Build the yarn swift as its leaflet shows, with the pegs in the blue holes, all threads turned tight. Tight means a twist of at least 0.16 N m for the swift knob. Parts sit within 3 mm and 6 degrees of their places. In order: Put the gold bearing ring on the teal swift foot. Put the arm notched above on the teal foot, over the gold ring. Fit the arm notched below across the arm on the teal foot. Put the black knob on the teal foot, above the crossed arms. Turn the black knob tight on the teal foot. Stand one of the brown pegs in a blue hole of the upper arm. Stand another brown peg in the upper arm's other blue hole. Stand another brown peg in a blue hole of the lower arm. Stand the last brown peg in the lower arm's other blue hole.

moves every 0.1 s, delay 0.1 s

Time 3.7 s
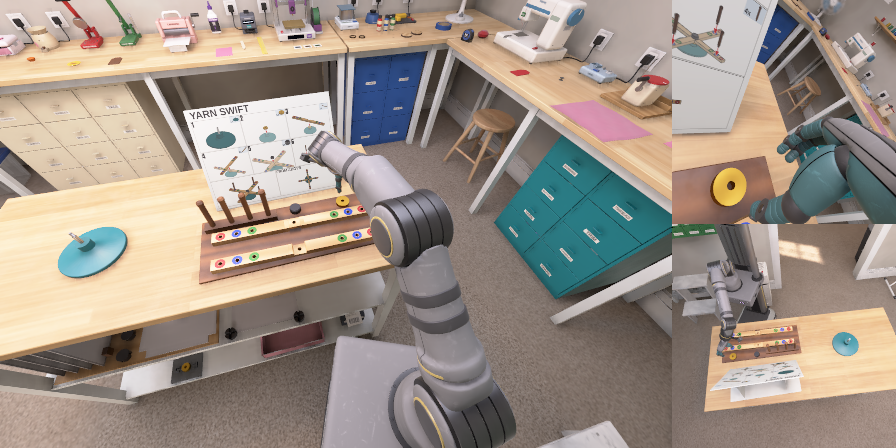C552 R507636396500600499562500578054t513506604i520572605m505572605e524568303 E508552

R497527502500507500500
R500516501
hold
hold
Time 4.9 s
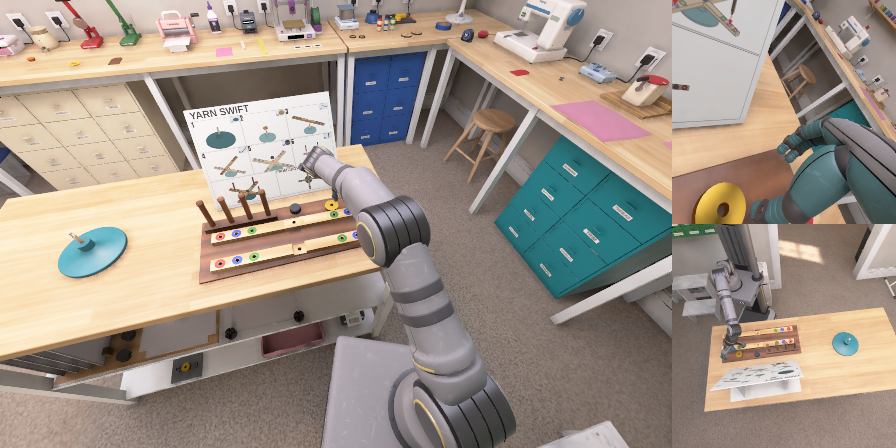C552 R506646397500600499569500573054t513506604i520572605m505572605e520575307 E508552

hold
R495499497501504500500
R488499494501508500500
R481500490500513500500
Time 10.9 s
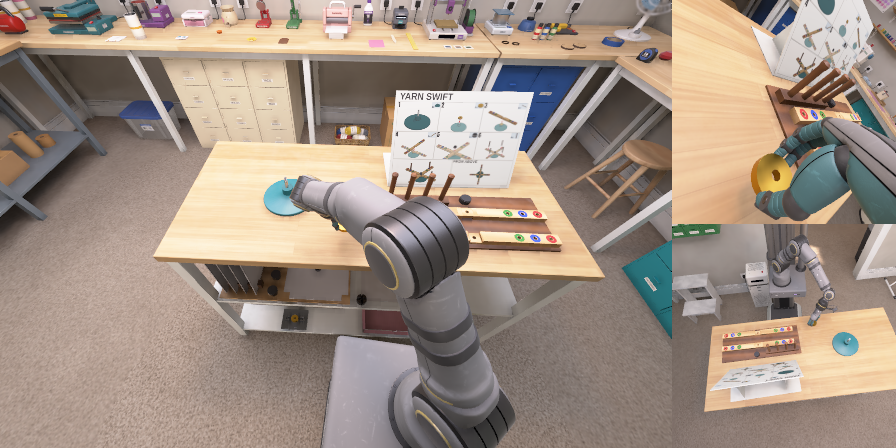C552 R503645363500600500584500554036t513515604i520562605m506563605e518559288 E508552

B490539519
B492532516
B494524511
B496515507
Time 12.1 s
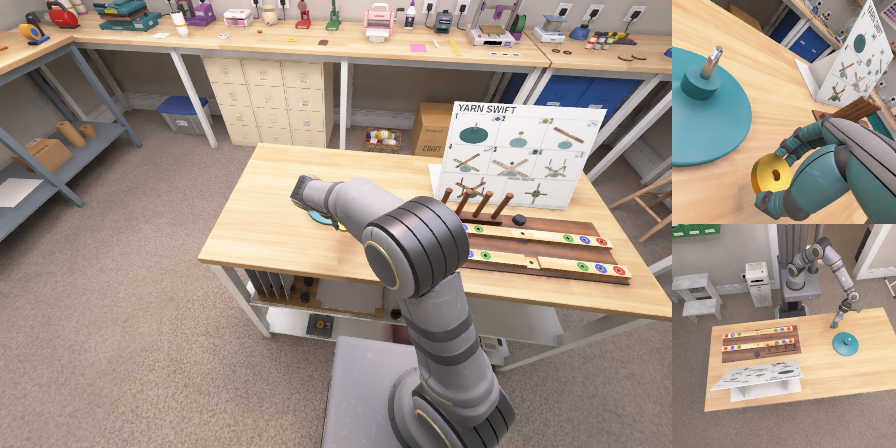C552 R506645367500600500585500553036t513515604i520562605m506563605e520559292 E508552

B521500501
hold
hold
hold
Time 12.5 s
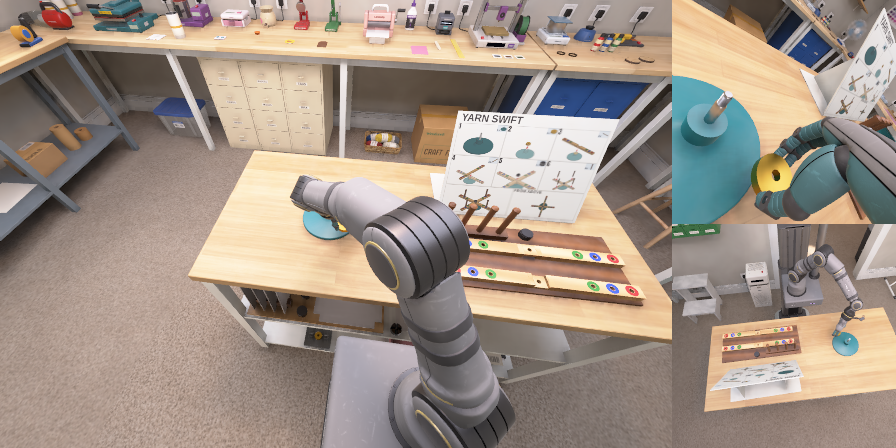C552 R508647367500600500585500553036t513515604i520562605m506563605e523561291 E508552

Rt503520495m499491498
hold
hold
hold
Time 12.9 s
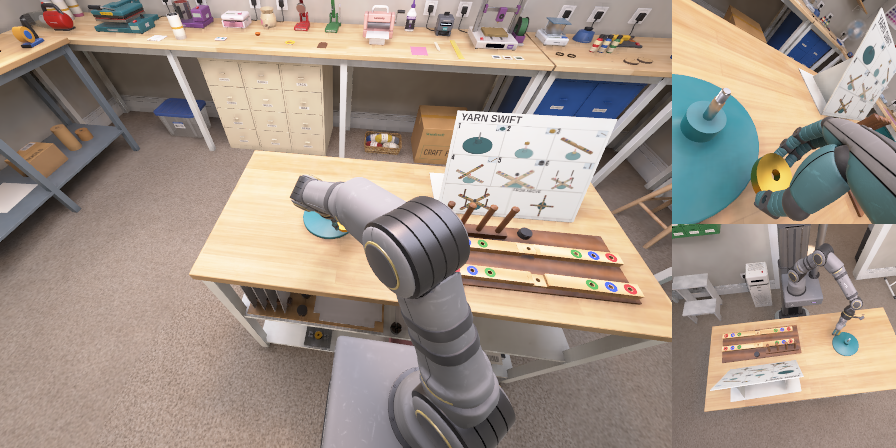C552 R507641363500600500584500554035t514515604i520563605m505563605e522556289 E508552

R501490500500499500500
R500479502500497500500
R497464508500494500500t500519496
R492454516500491500500
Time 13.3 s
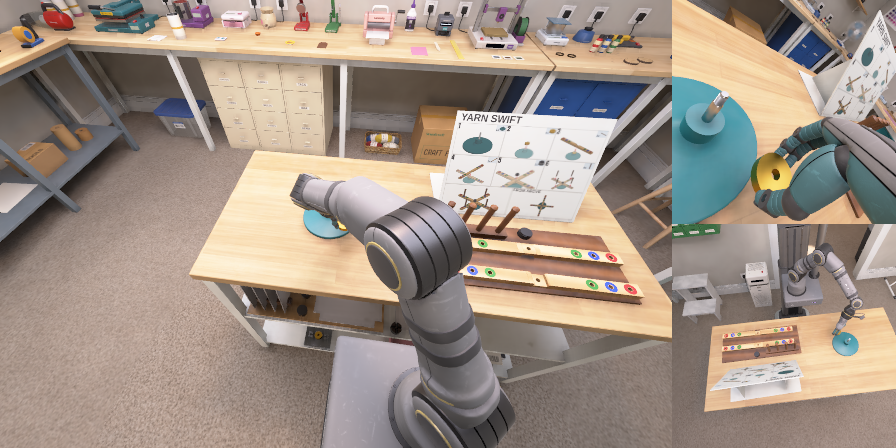C552 R507639363500600500584500555035t515515604i520563605m505563605e523555288 E508552

R485453528500488500500
R479459538500487500500
R476471542500488500500
R478482541500490500500
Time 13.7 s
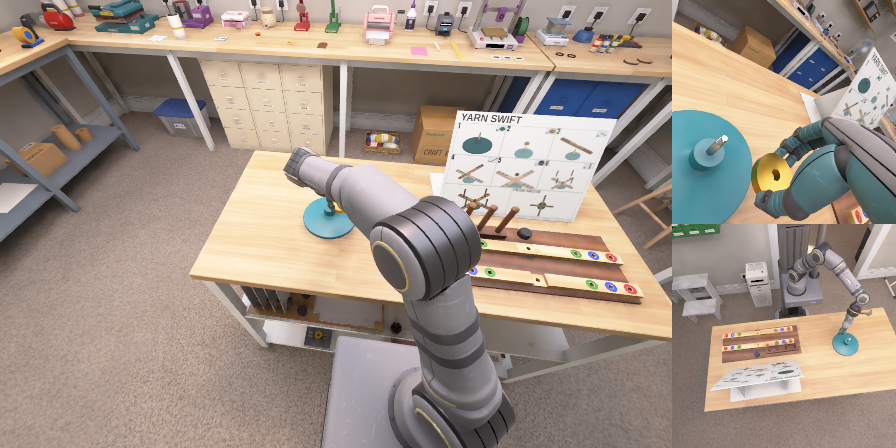C552 R503626371500600500577500564036t513515604i520563605m505563605e524555288 E508552

R482490533500492500500
R488495523
R494498513501497500500
R498499506
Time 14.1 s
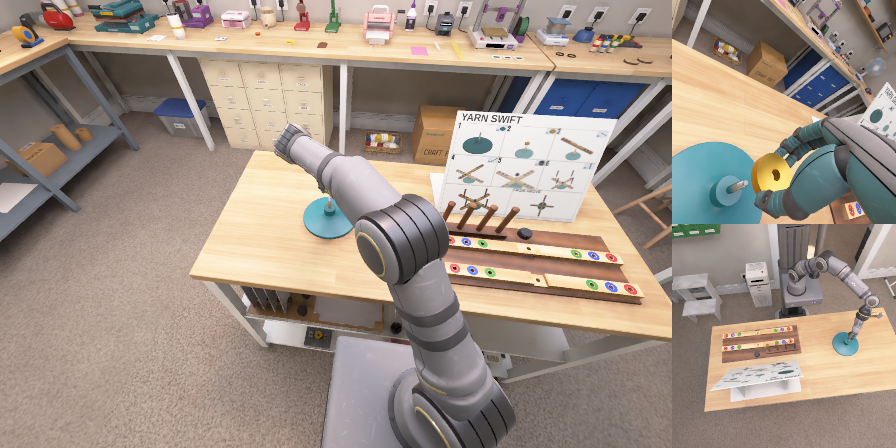C552 R496621382500600499571500570036t513515604i520563605m505563605e520561295 E508552

hold
hold
hold
R502509498500500501500
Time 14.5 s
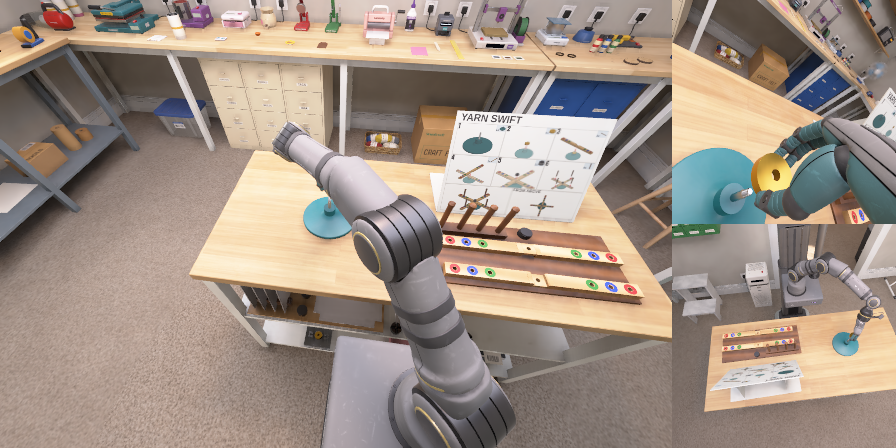C552 R496621383501600500570500571036t513515604i520563605m505563605e520563296 E508552

R503518495
R503525495
R502526497
R502522499
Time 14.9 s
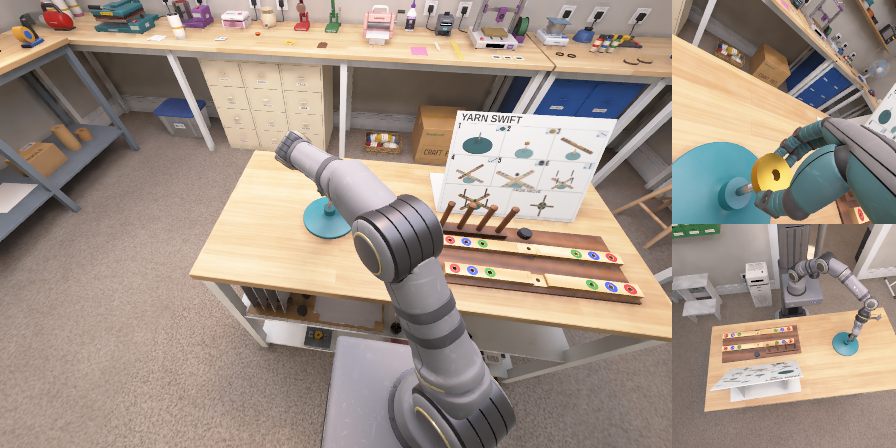C552 R496627382500600500570500571036t513515604i520563605m505563605e520562296 E508552

R502519499
R502518500
R501519500
R501521500
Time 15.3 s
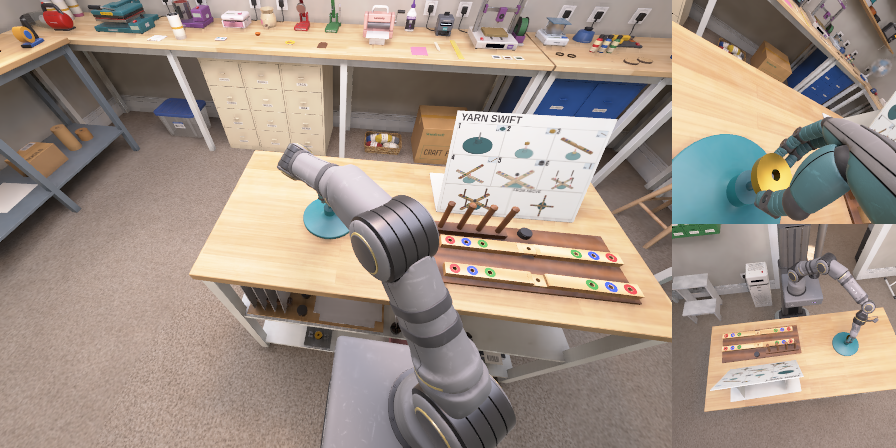C552 R496633382500600500570500571036t513515604i520563605m505563605e519563297 E508552

R501522500
R501520500
R501517500
R501512500t500519495
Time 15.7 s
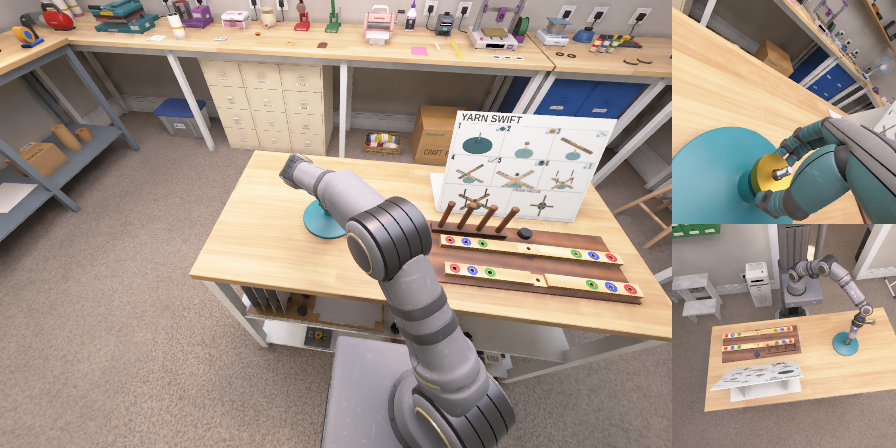C552 R496640382500600500570500571036t513515604i520563605m505563605e518565298 E508552

hold
hold
hold
Rt501515497i499493499m500493498
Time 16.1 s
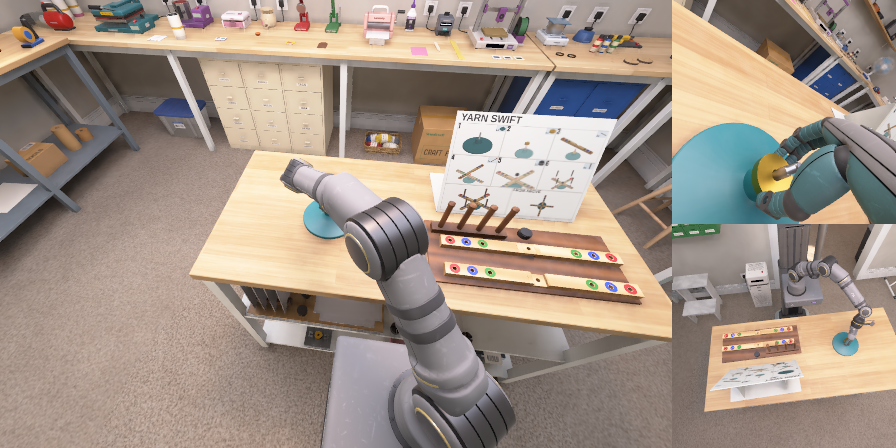C552 R496642382500600500570500571035t512515604i520563605m505564605e517566299 E508552

Rt500505500i500498500m500498500
R501499500t500499500i500501500m500501500
Rt500499500i500501500m500501500
Rt500499500i500502500m500502500
Rt500498500i500503500m500502500
Rt500494500i500506500m500506500
Rt501493500i500507500m500507500
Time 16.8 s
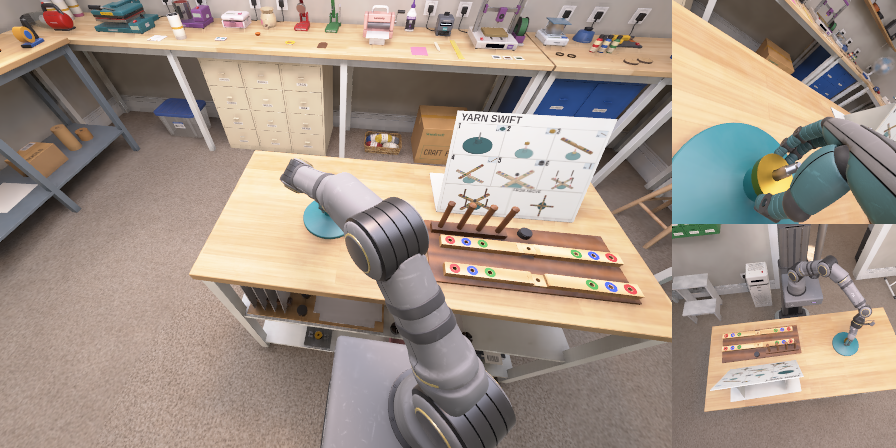C552 R496642382500600500570500571041t512512604i520565605m505566605e517566299 E508552

hold
Ri500503500
Rt500499500
hold
hold
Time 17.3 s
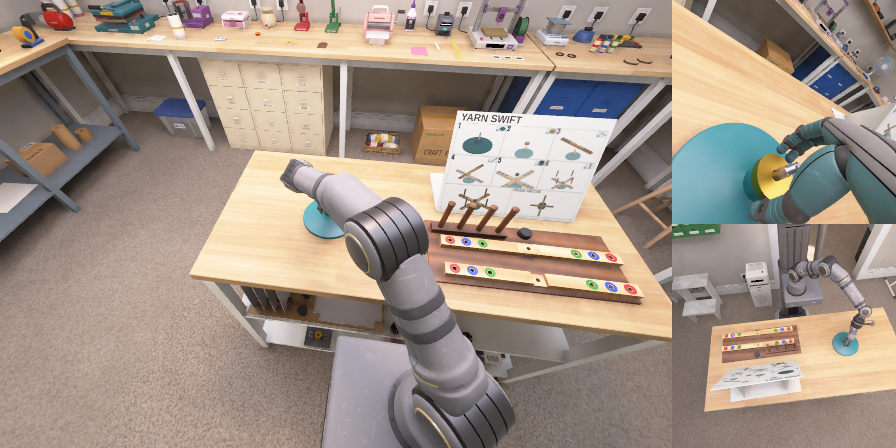C552 R496642382500600500570500571054t513506604i520572605m505573605e517566299 E508552

hold
R501497500
R501487500
R503475500500499500500t500504500i500497500m500497500
R509458500500497500500t500503500i500499500m500499500
R519446499500495500500t500509500i500496500m500496500
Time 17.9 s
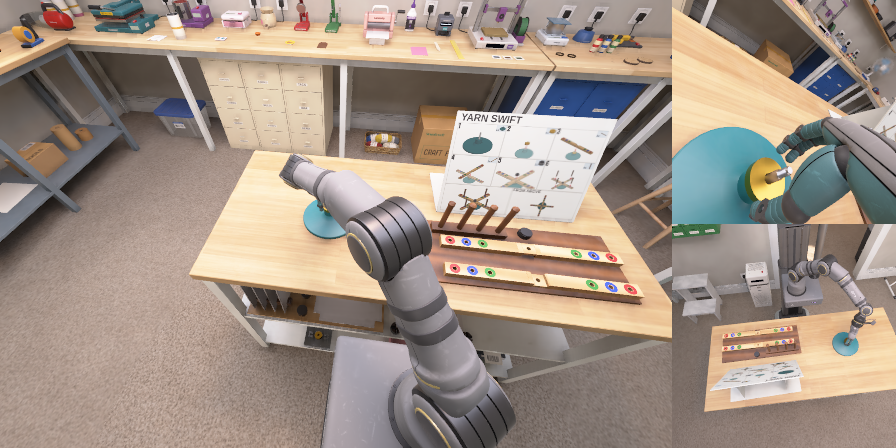C552 R496638382500600500570500572052t513507604i520571605m505572605e518565298 E508552

R534443499500494500500t500501500i500499500m501500500
R549447499500493500500t500508500i500496500m500496500
R561458499500492500500t500499500i500499500m500498500
R570467499500492500500m500498500
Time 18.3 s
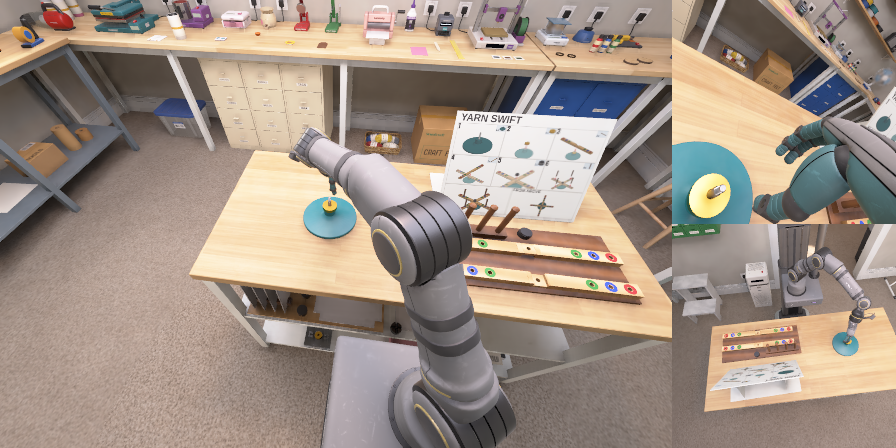C552 R507621382500600500565500576043t513513604i520568605m505569605e525557293 E508552

R574477499500492500500
R577484499500493500500
R578490499500493500500
R579493499500493500500
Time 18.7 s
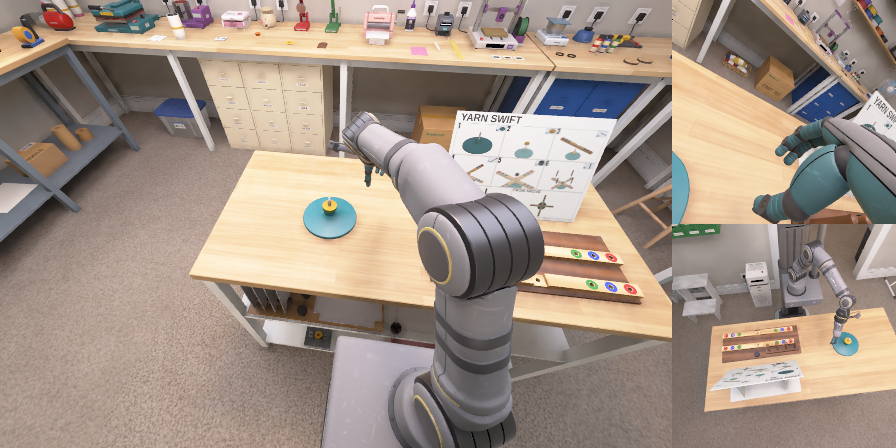C552 R529614382499600500558500581045t513511604i520568605m505568605e535550286 E508552

R579496498500492500500
R579498496500492500500
R579499491500492500500
R578499486500492499500
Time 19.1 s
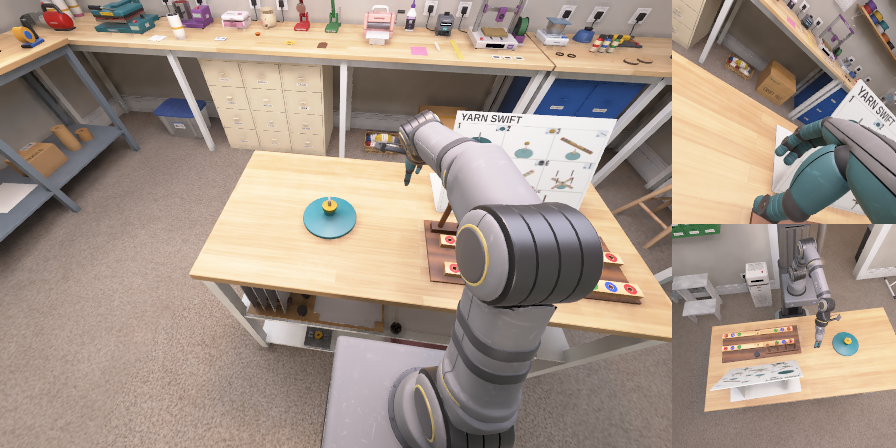C552 R553613382499600500551500586045t513511604i520568605m505568605e543547282 E508552

R576499480500493499500
R574499474500493499500
R571500466500492500500
R567500460500492500500
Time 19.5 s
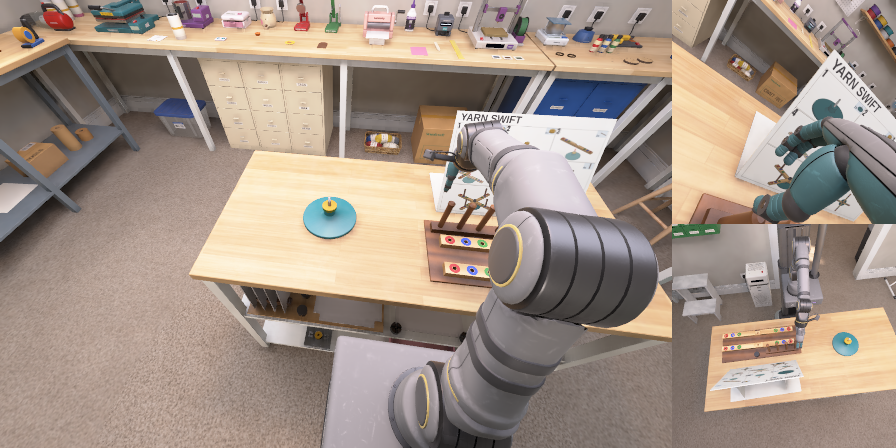C552 R577613375500600500544500590045t513511604i520568605m505568605e549546278 E508552

R563500454500492500500
R560501450500492499500
R557503447500492499500
R556506446500492500500
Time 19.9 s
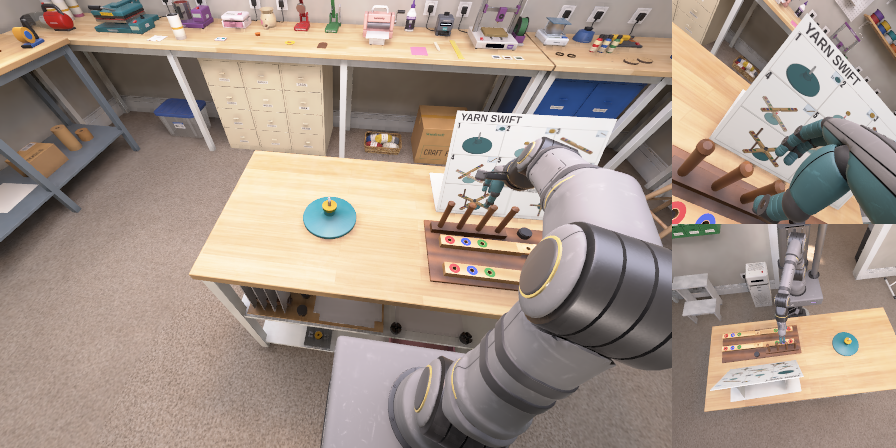C552 R597613361500600500536500593045t513511604i520568605m505568605e553544272 E508552

R555509446500492500500
R555514447500492500500
R553521448500492500500
R551528450500492500500
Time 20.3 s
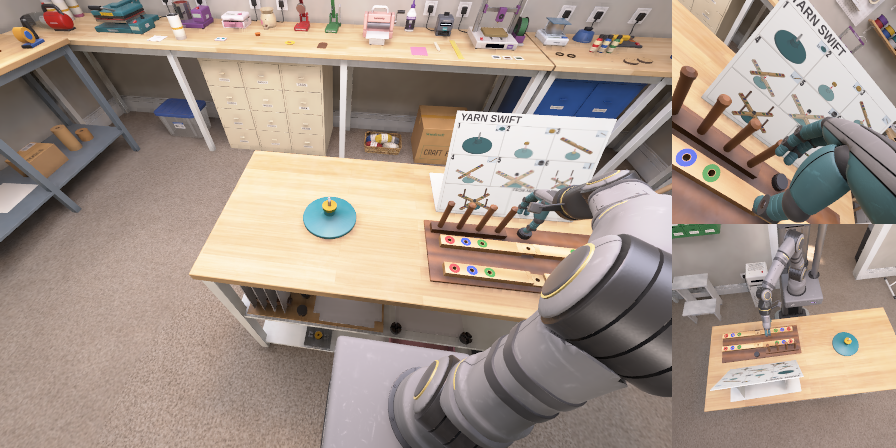C552 R614616345499600500528500596045t513511604i520568605m505568605e556544268 E508552

R546539454500492499500
R541548460500492499500
R531553470500492499500
R521553479500493500500
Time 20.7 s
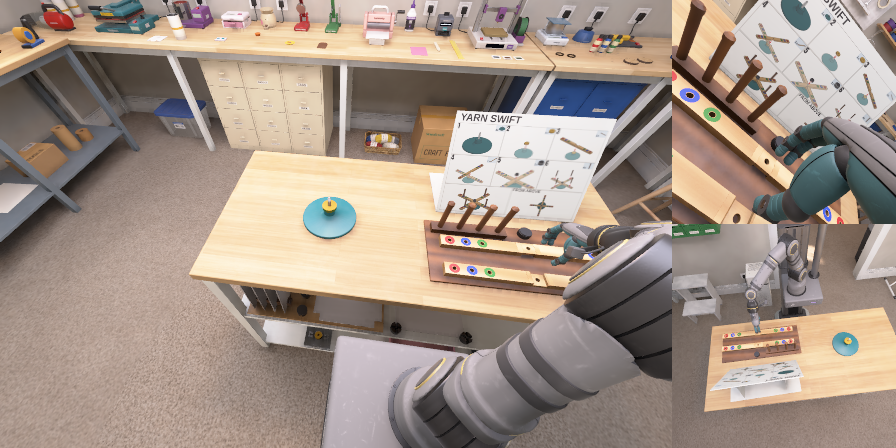C552 R629628331499600500520500598045t513511604i520568605m505568605e564546270 E508552

R511544488500495500500
R506532494
R502519498500498499500
hold
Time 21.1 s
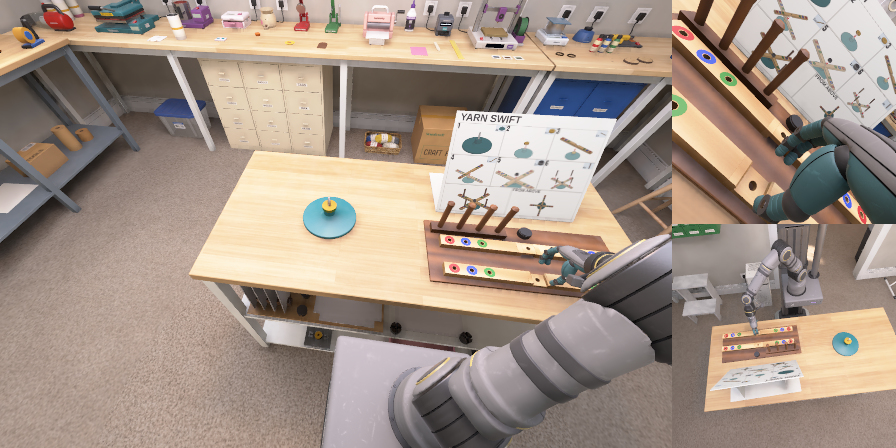C552 R633645326499600500515500599045t513511604i520568605m505568605e573554273 E508552

hold
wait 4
R499500501
hold
hold
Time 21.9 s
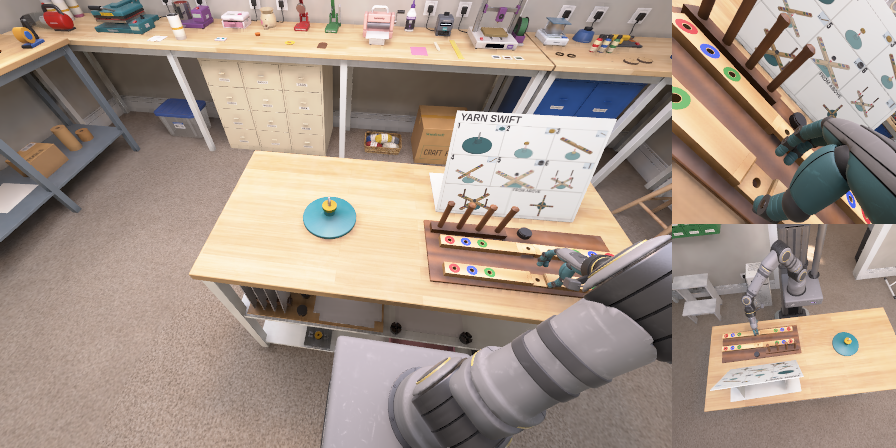C552 R633646326500600500515500599045t513511604i520568605m505568605e574555273 E508552

hold
R500507501
R500514502500499500500
R500522501
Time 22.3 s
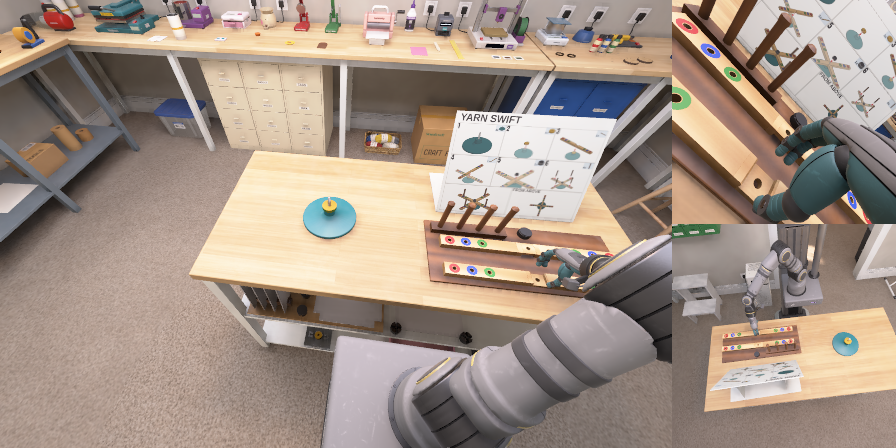C552 R633647326500600500514500599045t513511604i520568605m505568605e574555273 E508552

R501525501t500503500i500497500m500497500
R501522501500499500500t500505500i500495500m500495500
R500517501i500495500m500495500
R500510500t500504500i500495500m500495500
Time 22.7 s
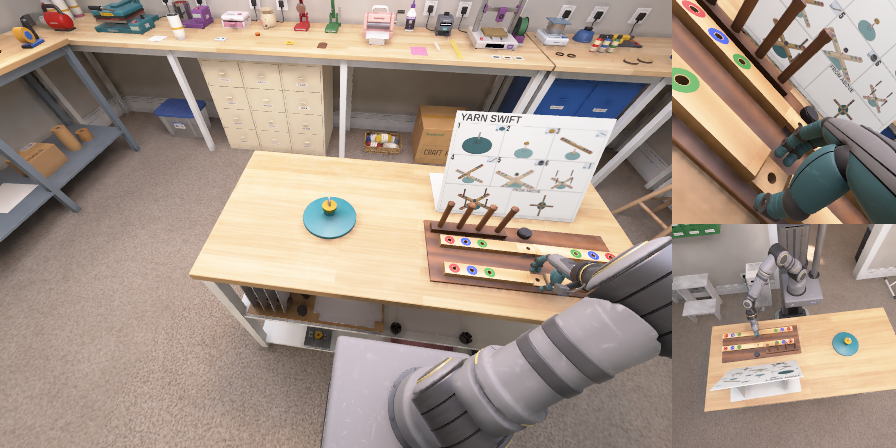C552 R633654327500600500513500599039t513514604i520565605m505565605e578557275 E508552

Rt500504500i500495500m500495500
Rt500504500i500495500m500495500
R500501500t500504500i500501500m500501500
Rt500503500i500498500m500498500
Rt500510498i499495499m500495498
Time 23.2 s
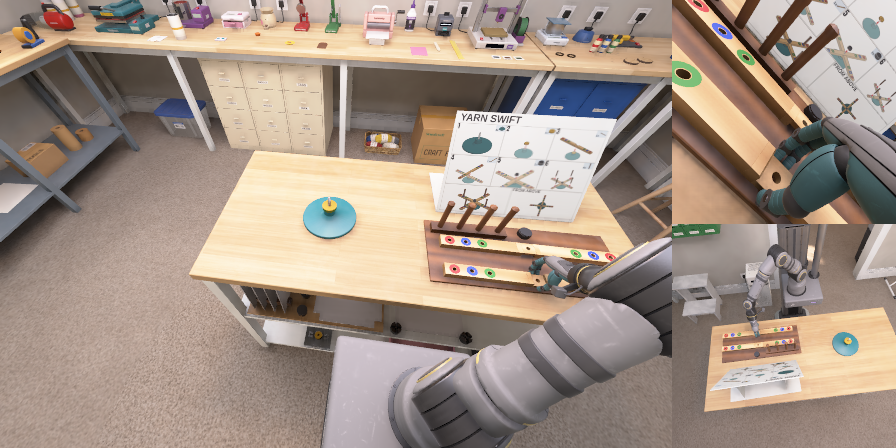C552 R633653327500600500512500599032t513517605i520561606m505561605e579555275 E508552

Rt501516496i499490498m500491497
Rt501519495i499490498m500491497
Rt502519495i499489497m499490497
hold
R500499501
R500490501500499500500
R499478501500497500500
R496459501500493500500
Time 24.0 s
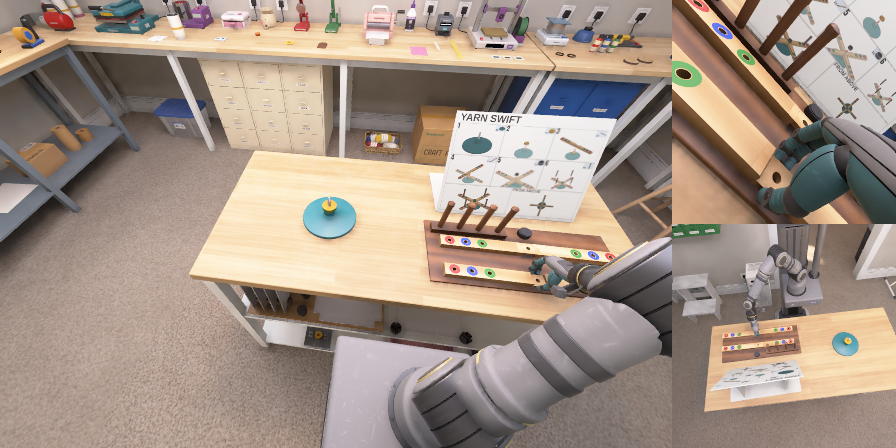C552 R633656327500600500513500599029t513518604i520559605m505559605e579558275 E508552

R491444502500489500500
R483435503500487500500
R474433505500486500500
R463437507499485501500
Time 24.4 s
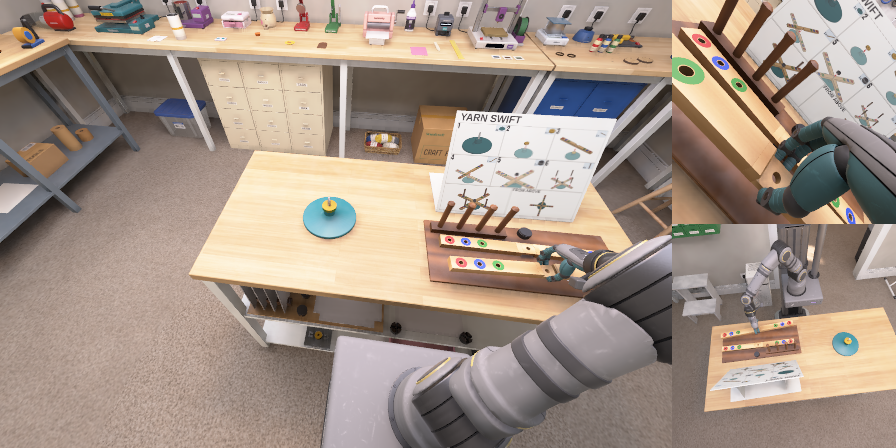C552 R631641327500600500503500600029t513518604i520559605m505559605e573554272 E508552

R454443509499484501500
R445452511499484501500
R439460512500484500500
R433469513500484500500
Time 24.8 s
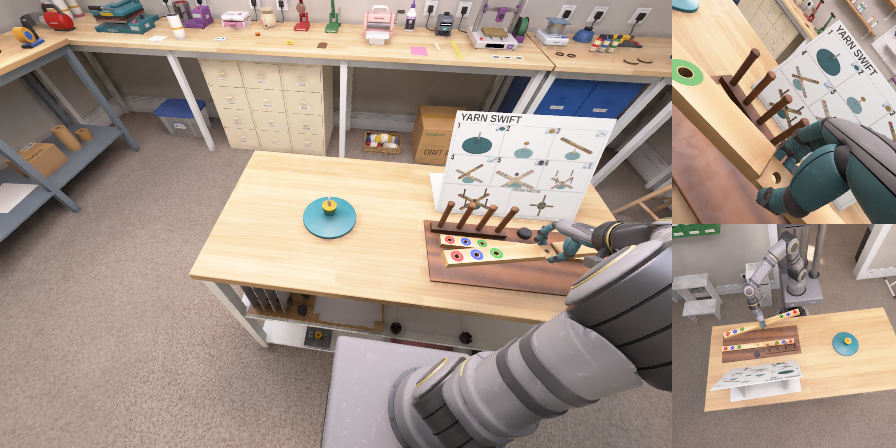C552 R618623330500600500487500599029t513518604i520559605m505559605e561548267 E508552

R430476513500484500500
R428482513500485501500
R428488514500485501500
R427492515500485501500t500519495i499490498
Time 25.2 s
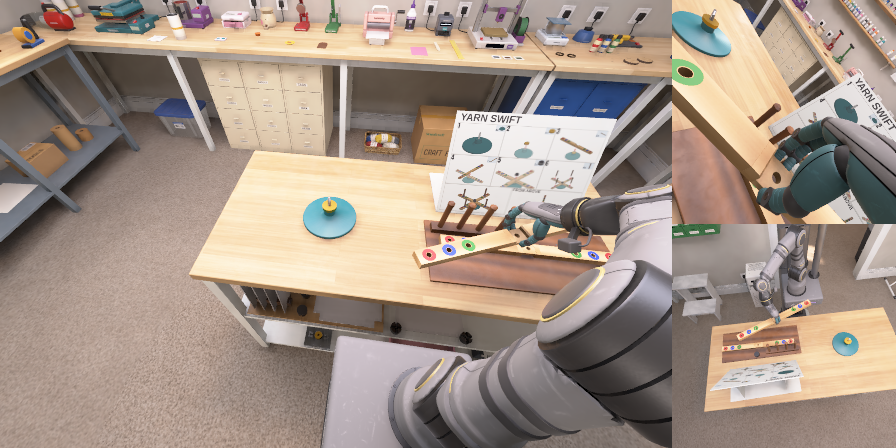C552 R596611334500600500470500595029t513518604i520559605m505559605e550542261 E508552

R427496516500484500500
R428497519500484500500
R429499522500484500500
R430499526500484501500
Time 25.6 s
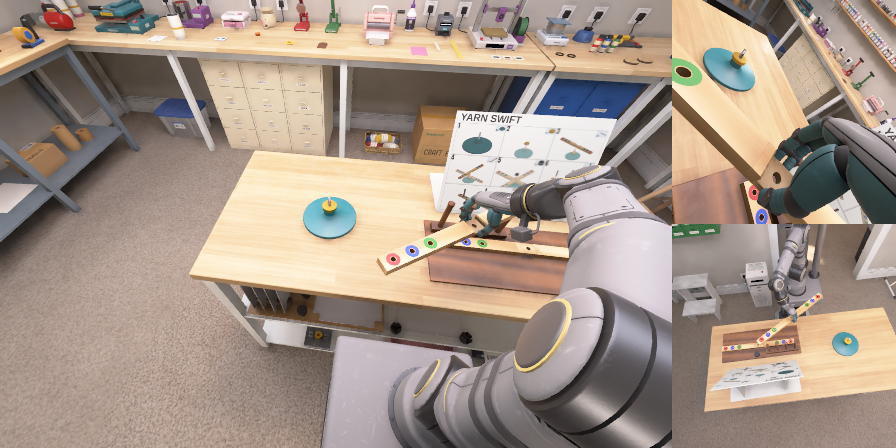C552 R573609339500600500454500589029t512518604i520559605m505559605e544542256 E508552

R432499530500485501500
R433499533500485501500
R434499535500485501500
R435499537500486500500
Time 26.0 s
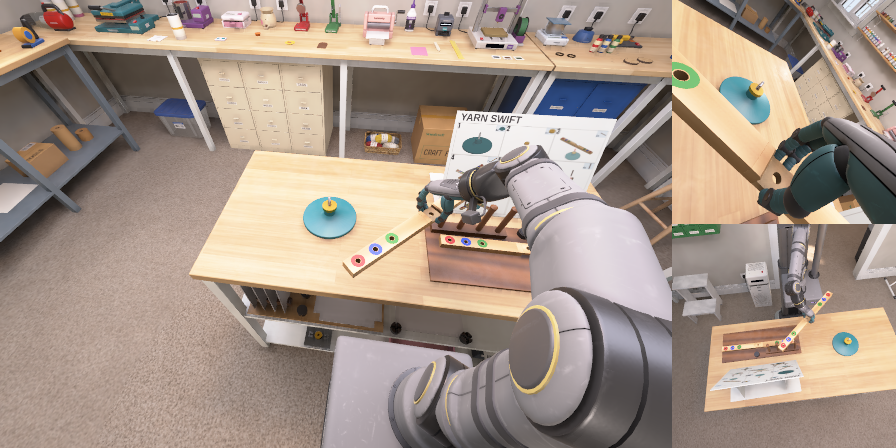C552 R552609347500600500440500580029t512518604i520559605m505559605e544542257 E508552

R436499539501488500500
R436499540501492500500
R437500541501495501500t503519495m500491497
R437501541
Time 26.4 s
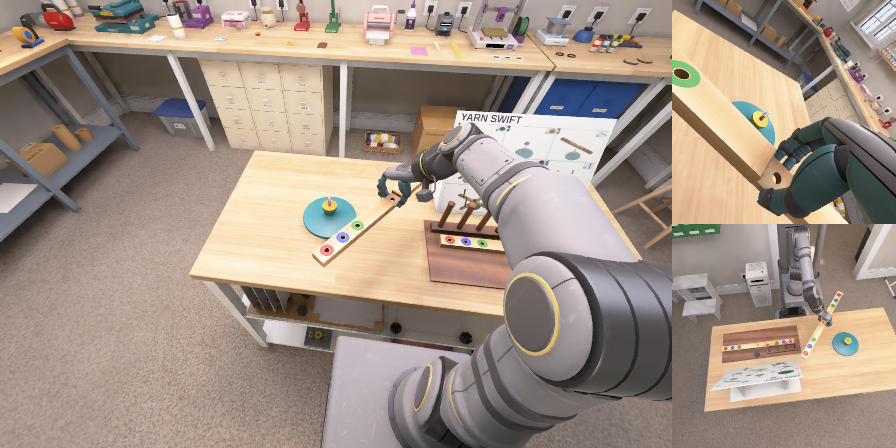C552 R531609359501600499430501571029t512518604i520559605m505559605e547543267 E508552

R437503542
R438507542
R440511541
R448519536
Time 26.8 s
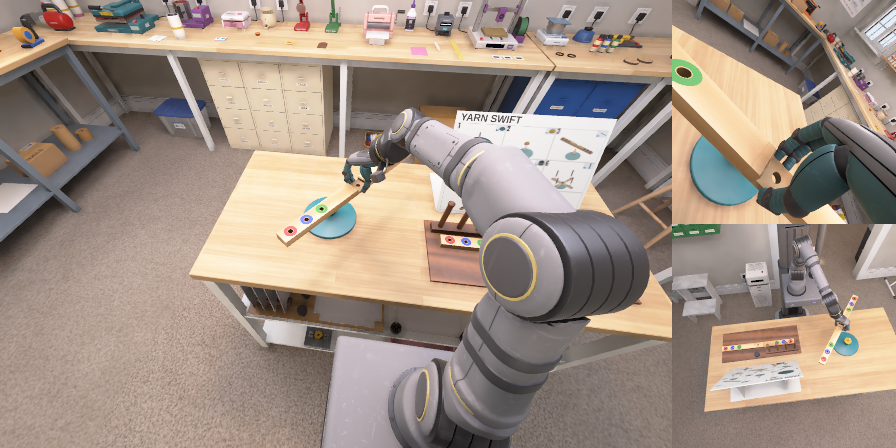C552 R511610371500600499428501569029t513518604i520559605m505559605e548547280 E508552

R458524529e491522539
R473525519
R485521511
R495514506
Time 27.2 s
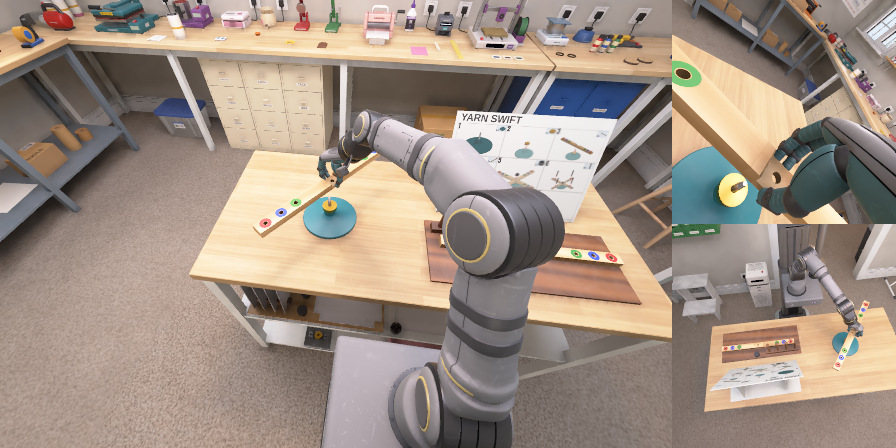C552 R497617381500600499428500569029t513518604i520559605m505559605e545553293 E508552

hold
hold
hold
hold
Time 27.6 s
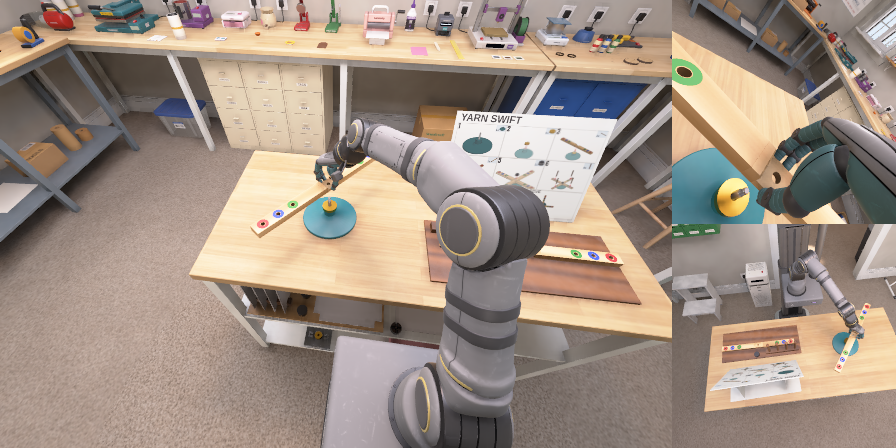C552 R495620382500600500428500570029t513518604i520559605m505559605e544555295 E508552

hold
hold
hold
R502498499
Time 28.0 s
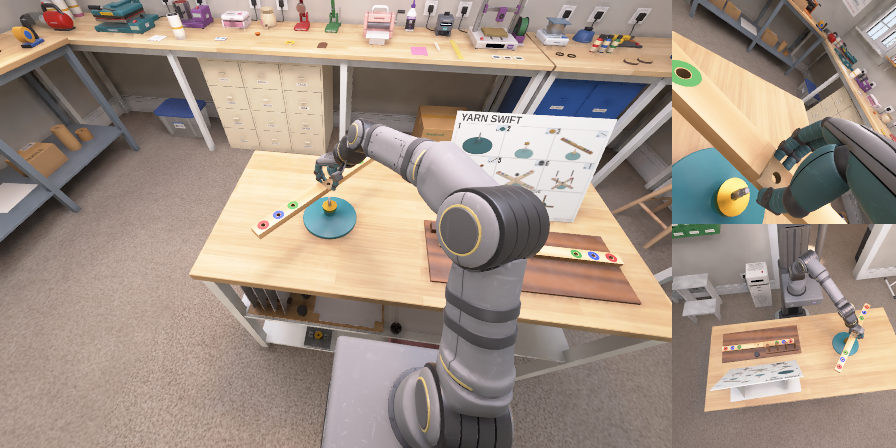C552 R495621382500600500428500570029t513518604i520559605m505559605e544555295 E508552

hold
hold
hold
hold
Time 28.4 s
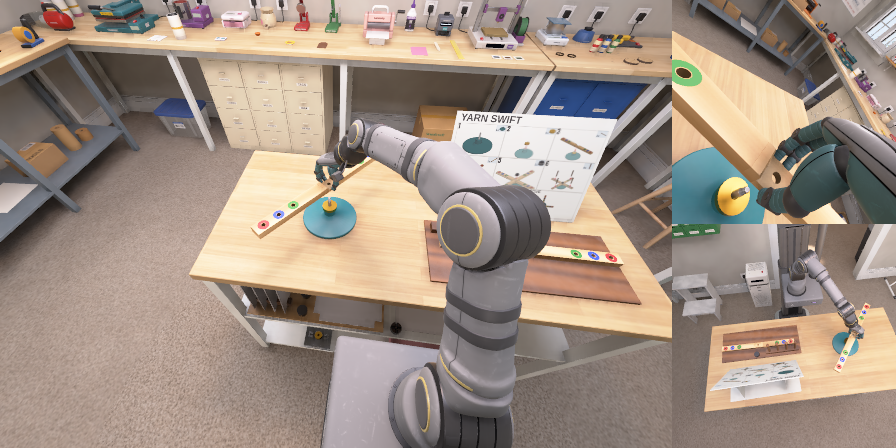C552 R495620382500600500428500570029t513518604i520559605m505559605e544555295 E508552

R501508500
R501518500500500499500
R501526500
R501527500501501499500
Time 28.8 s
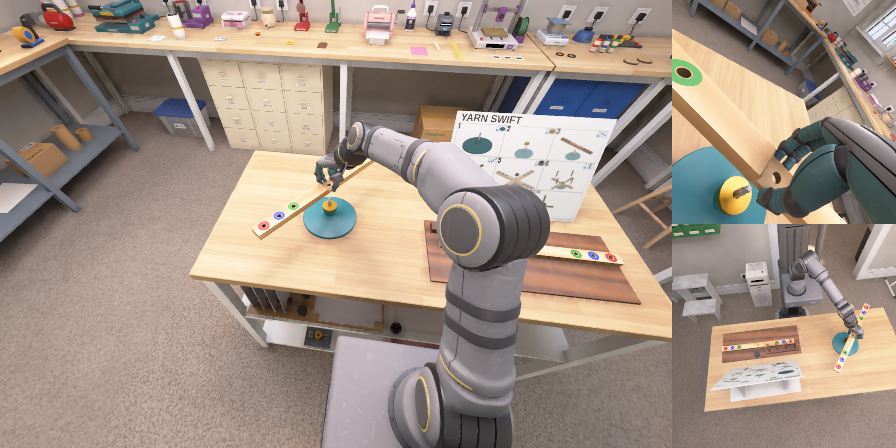C552 R495623382500600500428500570029t513518604i520559605m505559605e545555296 E508552

R501523500
R501519500
R501516500
R501515500
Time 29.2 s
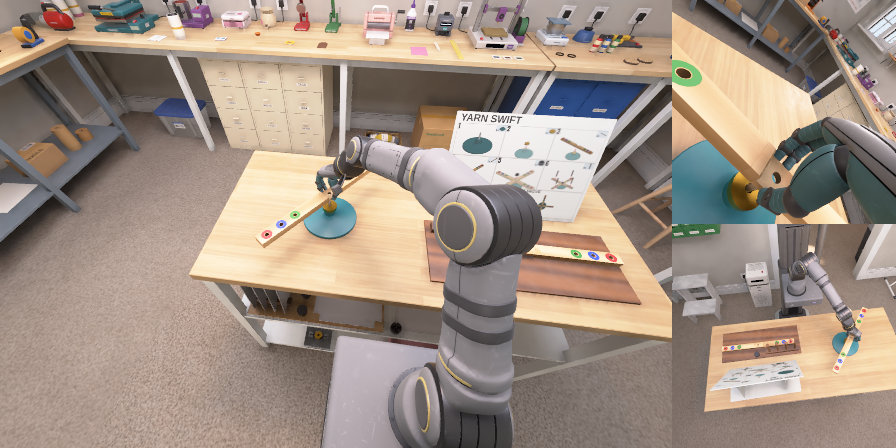C552 R495631382501600501429500570029t513518604i520559605m505559605e544557297 E508552

R501517499
R500518500
R500517500
R501515500
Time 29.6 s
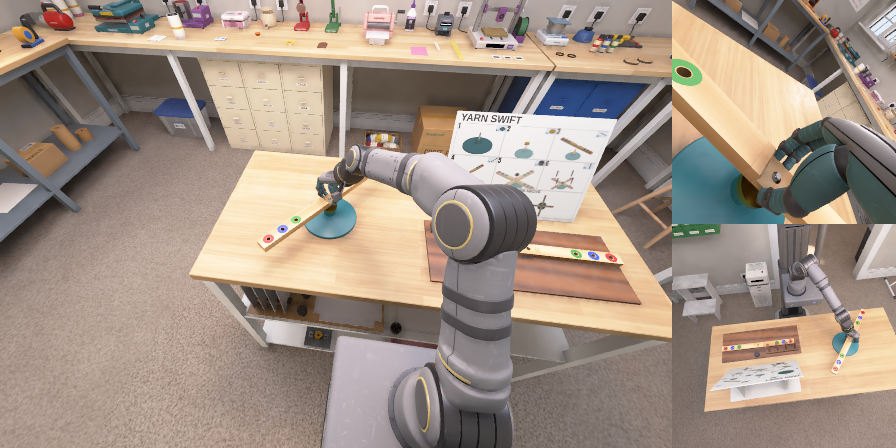C552 R495636382501600501429500570029t513518604i521559605m505559605e545558299 E508552

R501510500
hold
hold
hold
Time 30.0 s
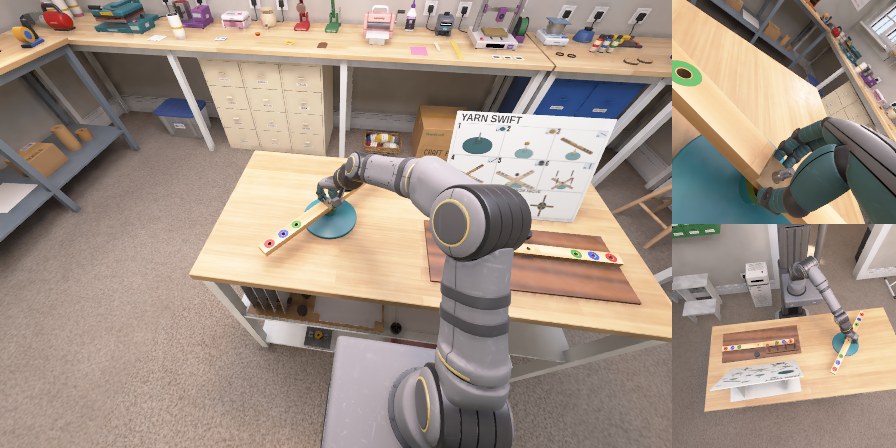C552 R495640382501600501429500570029t513518604i521559605m505559605e545560301 E508552

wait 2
Rt500510498i499495499m500496499
Rt500499500i500499500m500499500
Ri500501500m500501500
Rt500499500i500502500m500502500
Rt500499500i500503500m500503500
Rt500498500i500503500m500503500
Rt500493500i500507500m500506500
Rt500495500
Rm500504500
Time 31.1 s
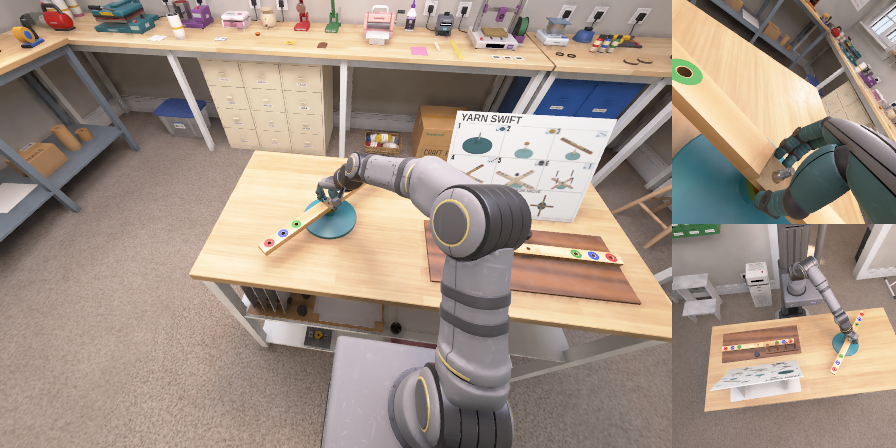C552 R495640382501600501429500570038t513514605i521564606m505564605e545560301 E508552

Rt499499500m500502500
hold
hold
R501493500
R501482500
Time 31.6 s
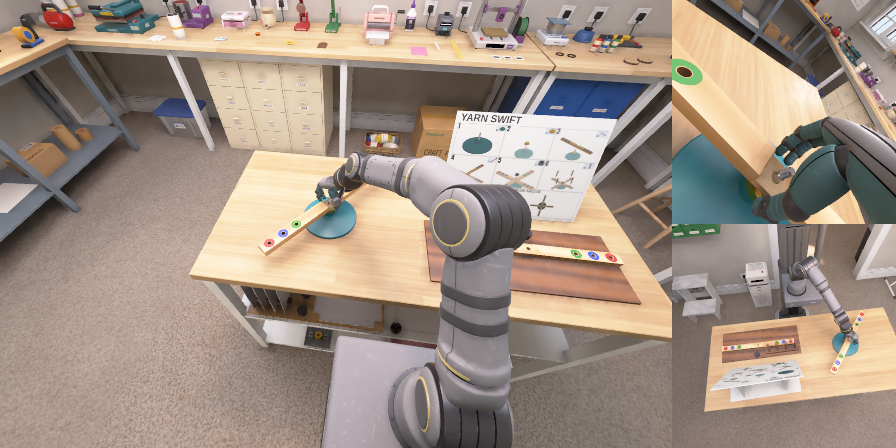C552 R495640382501600501429500570046t513510605i521568605m505568605e545560301 E508552

R505467498500502500500
R511452495500505500500
R525448488500509500500
R541454481500511500500
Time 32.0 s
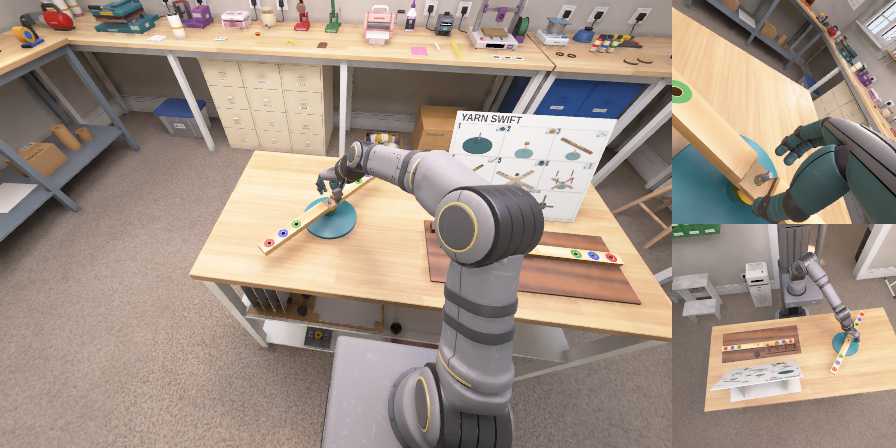C552 R497630381501600501431500572046t513510605i521568605m505568605e545557297 E508552

R555467475500512500500
R563480470500512500500
R568491468499512500500
R570497468499512500500
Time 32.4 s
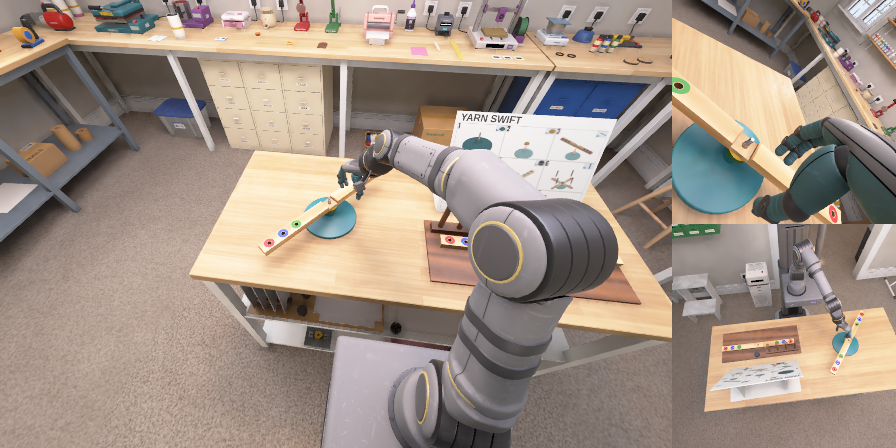C552 R513619374501600501441499581046t512510605i521568605m505568605e548548284 E508552

R571499469499512500500
R572500471499512500500
R572500472499512500500
R573500475500512500500
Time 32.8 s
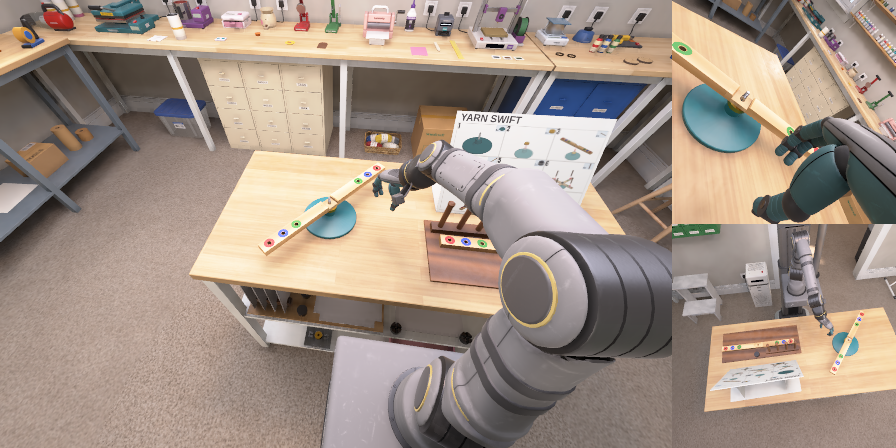C552 R535619365501600501452500588046t512510605i521568605m505568605e548544271 E508552

R573500476500512500500
R574500478500512500500
R575500480499512500500
R575500482499512500500
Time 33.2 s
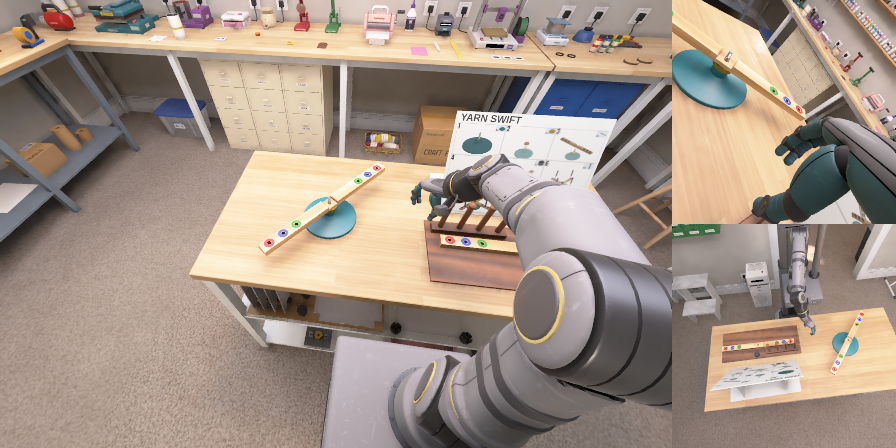C552 R558619357500600501464499593046t512510605i521568605m505568605e548543265 E508552

R576500485499512500500
R576500486500512500500
R577500489500512500500
R577500490500512500500
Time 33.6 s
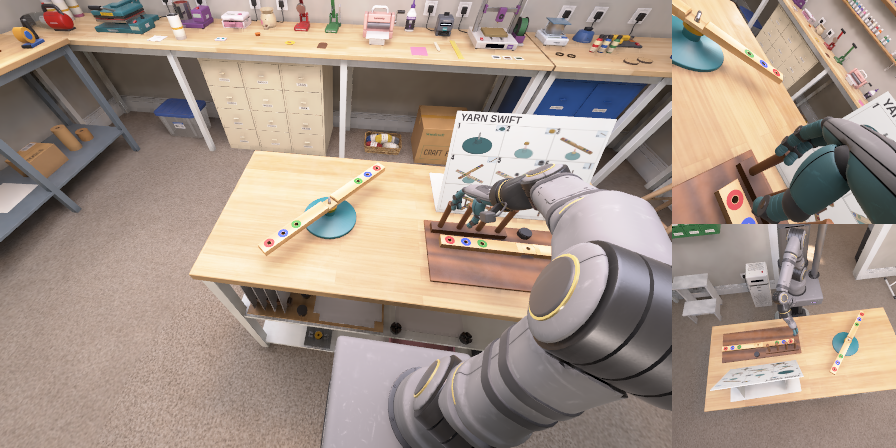C552 R582619353500600500476500597046t512510605i521568605m505568605e552543266 E508552

R577500492500513500500
R577501494500513499500
R576504496500512499500
R576509497500512499500
